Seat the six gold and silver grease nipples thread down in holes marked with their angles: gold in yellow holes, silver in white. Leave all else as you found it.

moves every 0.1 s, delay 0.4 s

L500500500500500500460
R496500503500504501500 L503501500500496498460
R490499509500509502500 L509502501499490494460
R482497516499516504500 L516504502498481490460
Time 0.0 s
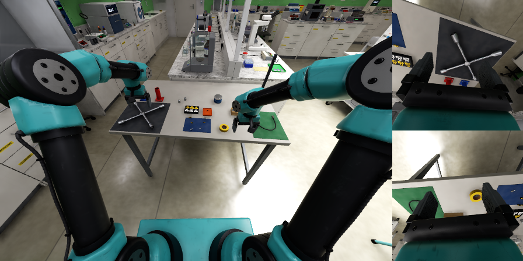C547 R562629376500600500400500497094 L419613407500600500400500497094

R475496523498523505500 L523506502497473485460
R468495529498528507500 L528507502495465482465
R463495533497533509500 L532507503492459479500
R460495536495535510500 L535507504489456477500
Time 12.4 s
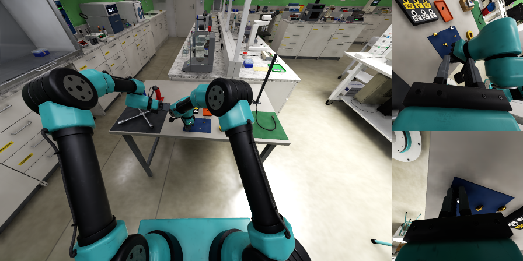C547 R483662407498600499455500589009 L458623414587545522546443432032

R501498500500500500513 L487498497
R504489502500500499500 L490498498
R509480505501500498500 L498499499
R517484509502500497500
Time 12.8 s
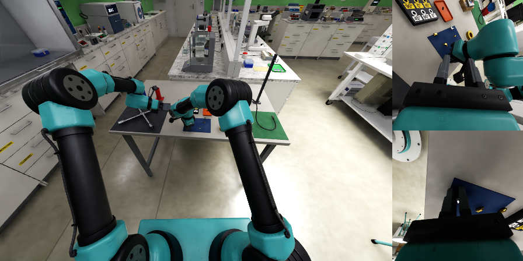C547 R483662407498600499455500589009 L458623414587545522546443432032

R523494511502500497500
R516501508501500498500
hold
R500500500
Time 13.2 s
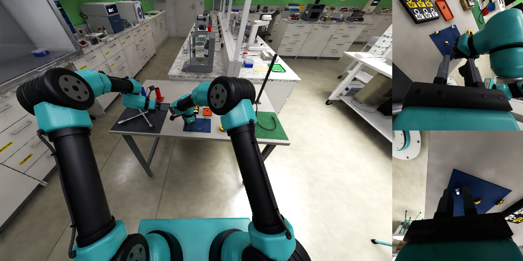C547 R486656409500600500455500589022 L454623413587545522546443432032

hold
R500501500
R501507500
R501513500500499500500
R501513500
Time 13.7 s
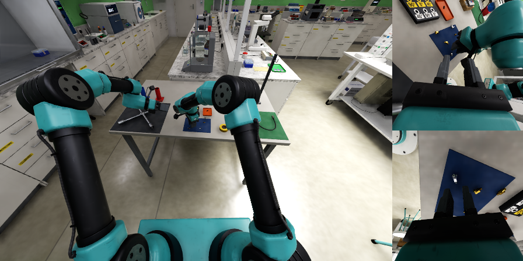C547 R491656411502600501455500589022 L454623413587545522546443432032

R500509500
R500506500
R500506500
hold
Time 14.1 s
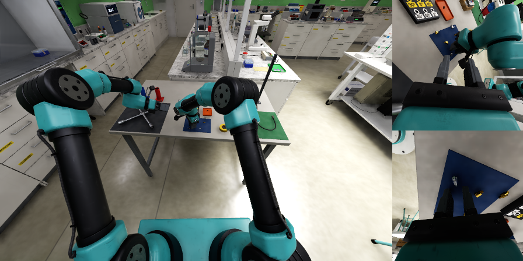C547 R491660411502600501454500589022 L454623413587545522546443432032

hold
R500501500
R500500500500500500478
hold
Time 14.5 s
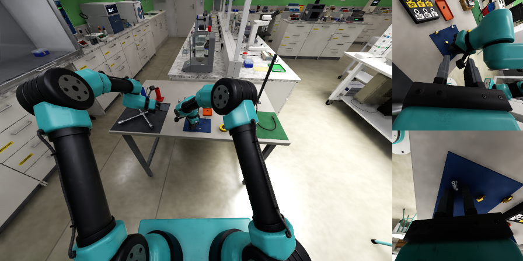C547 R491662411502600501454500589022 L454623413587545522546443432032

hold
hold
hold
hold
hold
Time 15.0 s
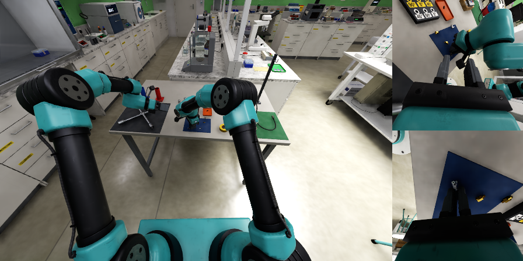C547 R491662411502600501454500589005 L454623413587545522546443432032

hold
R500486500
R501474501498502500500
R500474500491509504500
R498484499482516509500
R496489498476520515500
R495491498473520520500 L502500501
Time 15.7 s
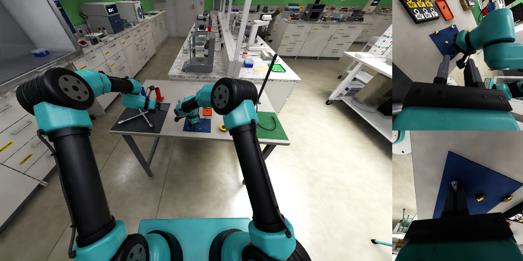C547 R491660411502600501454500589004 L454623413587545522546443432032

R494490499473519525500 L512500505
R494489500474516528500 L524501509
R495488502477513532500 L536501512
R495488503481512534500 L542502515
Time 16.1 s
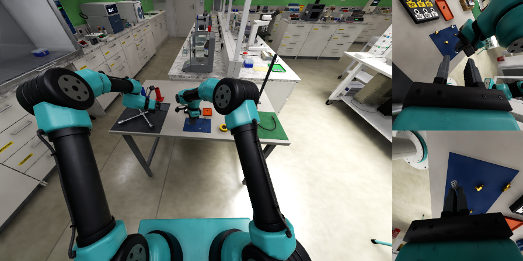C547 R491652411488597480472516595004 L455623413587545522546443432032

R496490503486509529500 L541503512
R498492502491506523500 L534508507
R499496501496503513500 L524512501
L517516497
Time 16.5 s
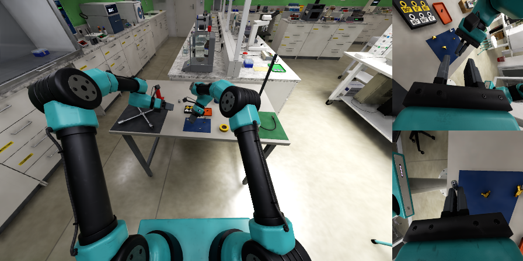C547 R488647411446571455482543588004 L464623417587545521546443432032

L508510496
L502504498
R500500500
L500500500
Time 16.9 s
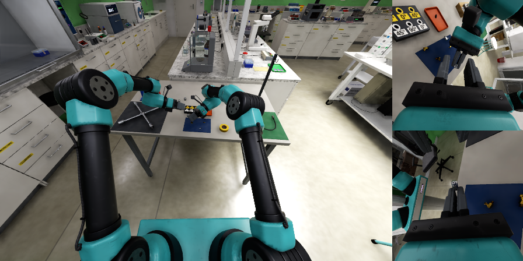C547 R487644411423542452475548584004 L479626420587545521546443432032

L501501500500500500488
L507505499499501502500
L512510497497502504500
L512512495
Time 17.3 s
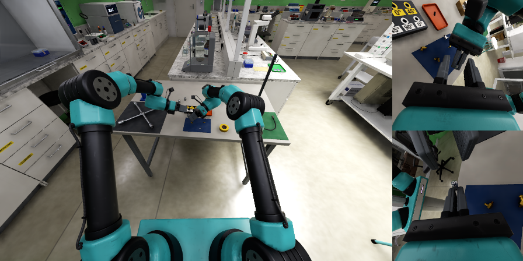C547 R487643412422541452474548584004 L481629419587545522546443432032

L507511496
L505509496
L504506497
L502503499
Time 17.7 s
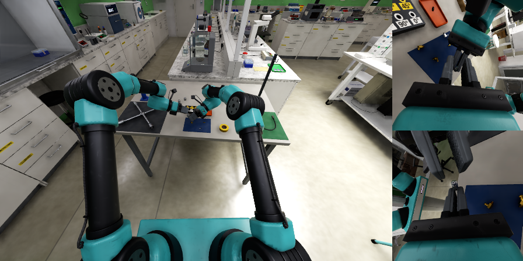C547 R487643412422541452474548584004 L484632418586548519547443433020

hold
L500500500500500500480
hold
hold
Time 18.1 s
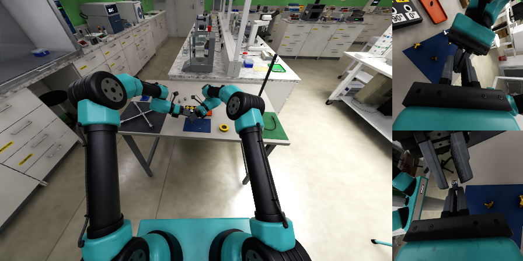C547 R487643412422541452474548584004 L487635417586548519547443433020

hold
hold
hold
R500500500500500500512
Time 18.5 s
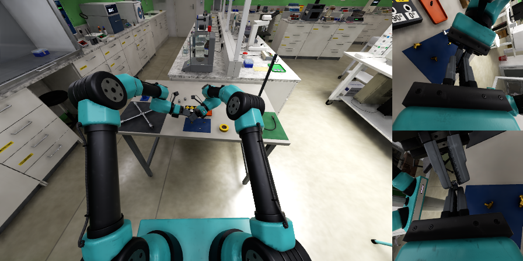C547 R487643412422541452474548584004 L487635417586548519547443433010

hold
hold
hold
R507499500 L498498503500500501500
R518497500 L495494508500500502500
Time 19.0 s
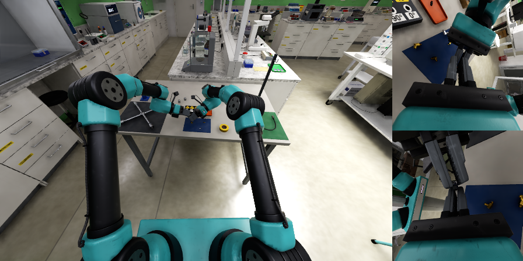C547 R487643412422541452474548584009 L487635417586548519547443433009

R528494498500500499506 L495495516501500506500
R530491493501499496500 L497502527503499513500
R527493492504497488500 L498509538505498518500
R518499495509494477500 L498513547508497521500
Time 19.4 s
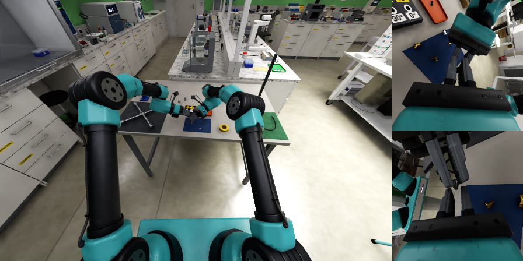C547 R488643412422541452474548584016 L486635417585549519547443433009

R512502498513492470500 L498514553511496523500
R510503500517490469500 L499513554514495521500
R510502502520488471500 L499512550515495518500
R510501503522487473500 L499512542515495515500
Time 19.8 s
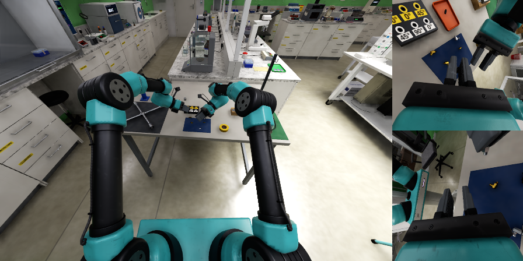C547 R500641410427549452477548585022 L484636428576562521557454432009

R509500503524486476500 L499514530512496510500
R509500503526483478500 L500520516506498505500
R507499504523483483500 L500518506
R504499503518486489500 L500510501
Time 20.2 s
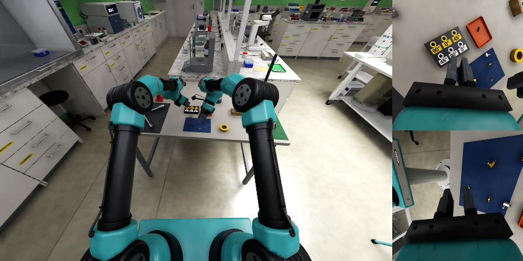C547 R505642409462584461483535592022 L483642451553576537570486430009

R502499502512491493500
R501500501506496497500
hold
R500500500
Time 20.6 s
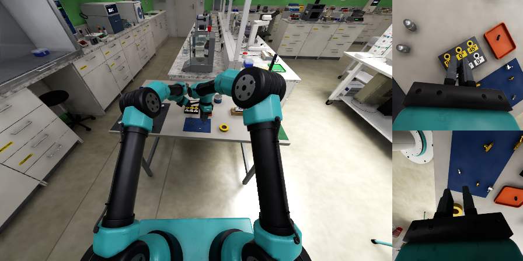C547 R510641411496599490469509595022 L483649459544577547573500432009

hold
L500504500
L499510500
L499512501
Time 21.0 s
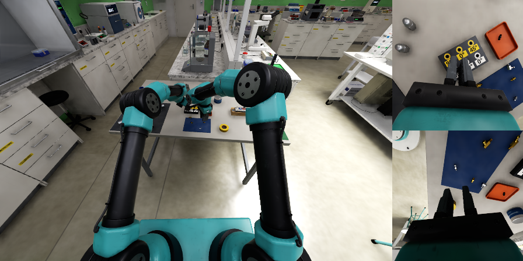C547 R510641411503600501461500592022 L483649459544577547573500432009

L499509501
L499506500
L500506500
L500506500
hold
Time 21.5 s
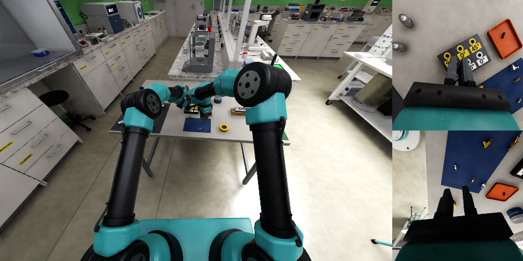C547 R510641412503600501461500592022 L483653459544577547573500432009

hold
hold
L500502500500500500510
L500502500500500500509
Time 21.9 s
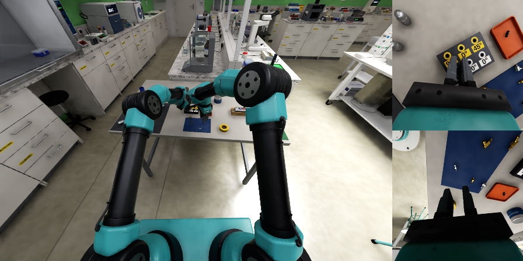C547 R510641412503600501461500592022 L483655459544577547573500432009

hold
hold
hold
hold
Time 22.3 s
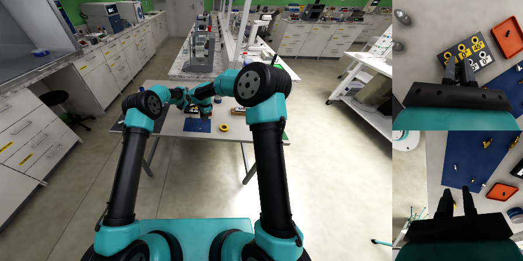C547 R510641412503600501461500592022 L483655459544576547573500432014

R501515500500499500500 L500485499
R501531500 L500471498499500499514
R501536500500498500500 L500467492494498495500
R500530500 L500473483487495490500
R500518500 L501477473480492483500
R500506500 L502484466475491478500
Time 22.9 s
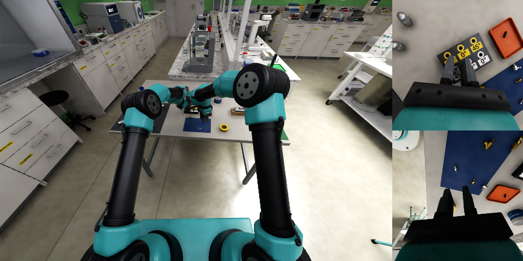C547 R510644412502600501461500592022 L483653459544576547573500432018

L502486462473492475500
L502485462474493474500
L502485463476494473500
L502486467479495474500
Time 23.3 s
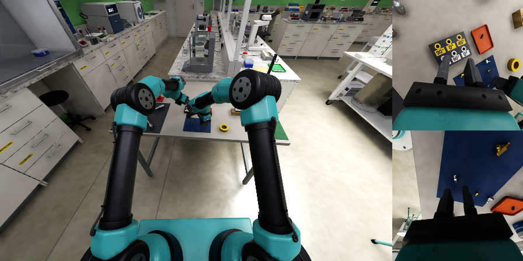C547 R510656412503600501459500591022 L483640450555576534576471442032

L501489475484496480500
L501492482489498485500
L500496490494500491500
L500499497497500497500
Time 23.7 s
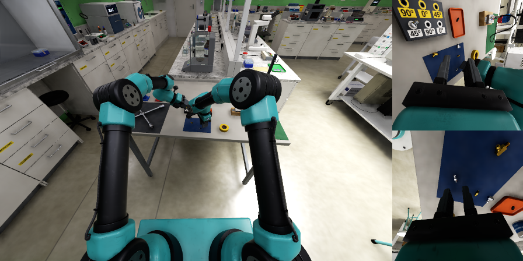C547 R510656412502600501459500591022 L484634434579559517561428468032

hold
L500500500
R500502500
R500509500500498500500
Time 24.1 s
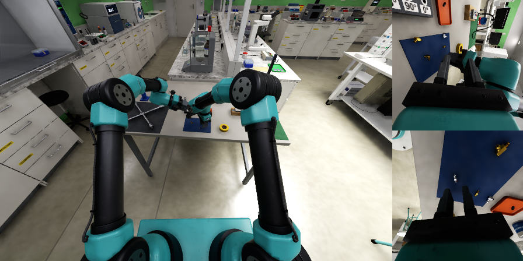C547 R510656412502600501459500591022 L485631428588545512547414480032

R499516500500497500500
R499515500
R500510500
hold
